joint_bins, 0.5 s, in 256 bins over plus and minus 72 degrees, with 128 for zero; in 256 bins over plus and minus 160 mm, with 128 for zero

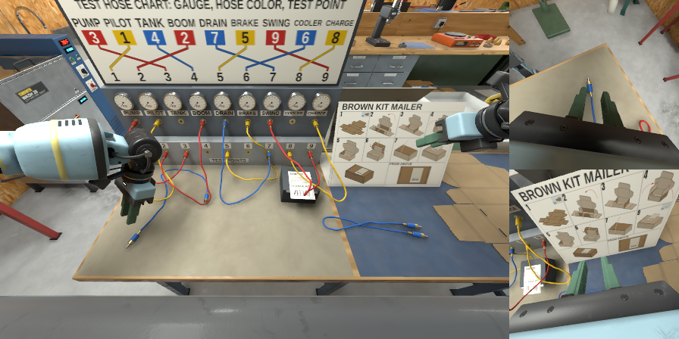R joints 126 81 -100 113 -103 68 -145, 504 -439 263, 57 0 -82, 0 -100 0, 27. L joints 114 46 -118 100 -82 101 11, 391 347 98, -43 38 -82, 66 75 1, 27. Torso joints 479. Base. Head 0 47. Camera 142 0 550, 68 0 -73, 0 -100 0

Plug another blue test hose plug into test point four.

128 128 128 128 128 128 128 62 118 136 128 122 133 118 146 62 128 128 128 128 128 128
